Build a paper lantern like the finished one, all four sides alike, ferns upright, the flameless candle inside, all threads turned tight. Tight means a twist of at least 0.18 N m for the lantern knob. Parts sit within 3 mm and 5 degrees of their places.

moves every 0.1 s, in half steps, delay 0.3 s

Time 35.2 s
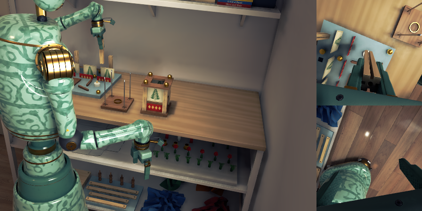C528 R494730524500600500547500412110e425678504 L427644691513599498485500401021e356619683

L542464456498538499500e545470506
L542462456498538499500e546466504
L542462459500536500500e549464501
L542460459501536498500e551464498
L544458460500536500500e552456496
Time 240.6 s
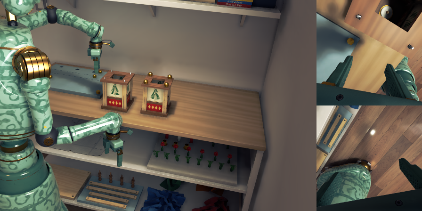C528 R459740554499600500561500421110e395689522 L421666653501600500513500401062e355598683

L415530562499480502500e407512529
L415530562502480501500e408512522
L415528562502478501500e408514515
L417526560499478502500
L415528559499480502500
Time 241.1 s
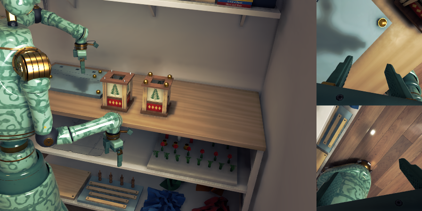C528 R459740554499600500561500421110e395689522 L397674671501600500531500405062e329602692

L415530562502480501500
L415528562502480501500
L415528562500480500500
L415528562500480500500
L415528562502480501500
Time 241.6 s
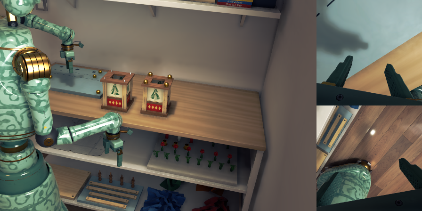C528 R459740554499600500561500421110e395689522 L373682687501600500550500413062e303608692

L417528560502480501500
L417528560500480500500
L420528558500480500500
L429526550502482501500
L449526537502486501500
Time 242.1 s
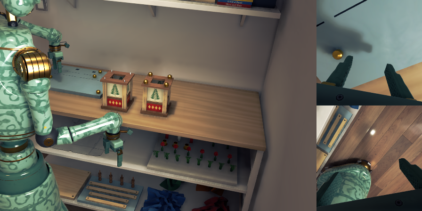C528 R459740554499600500561500421110e395689522 L349690704501600500566499425062e283613685

L472528522500490500500
L490524510
L496512502502498501500
hold
hold
